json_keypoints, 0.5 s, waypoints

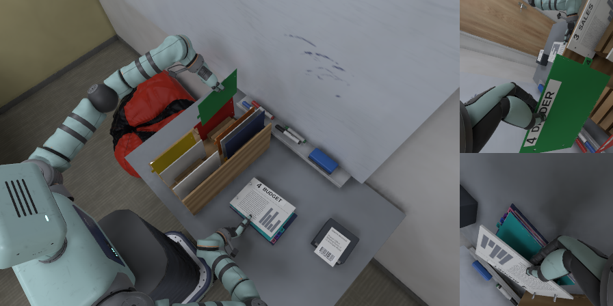R 478 -194 817, 99 3 11, 12 -4 -99, 0, tips 12 32 105, 18 42 105, 3 45 105. L 685 166 1092, 41 0 -91, 1 100 0, 0, tips 13 -33 104, 16 -43 105, 4 -43 105. Base. Camera 308 -381 1872, 26 37 -89, 73 -68 -8
{"right": {"points": [358.8, -197.0, 803.4, 476.8, -193.1, 827.0, 479.1, -194.0, 807.2], "thumb": [12.4, 32.4, 104.7], "index": [17.9, 42.1, 105.5], "middle": [3.3, 44.6, 105.1]}, "left": {"points": [635.9, 166.4, 1201.7, 684.6, 176.0, 1092.0, 684.5, 156.0, 1092.0], "thumb": [12.7, -33.5, 103.8], "index": [16.2, -43.1, 104.5], "middle": [3.5, -42.9, 104.6]}, "base": [0.0, 0.0, 0.000]}

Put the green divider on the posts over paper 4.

{"right": {"points": [359.4, -197.0, 801.1, 477.5, -194.2, 824.1, 479.7, -194.2, 804.2], "thumb": [17.8, 63.5, 88.4], "index": [15.1, 20.2, 93.2], "middle": [3.8, 38.6, 102.3]}, "left": {"points": [621.9, 132.1, 1243.4, 669.1, 138.1, 1132.8, 671.0, 118.3, 1134.3], "thumb": [13.2, -48.4, 97.8], "index": [16.4, -33.8, 100.5], "middle": [4.0, -38.0, 102.1]}}
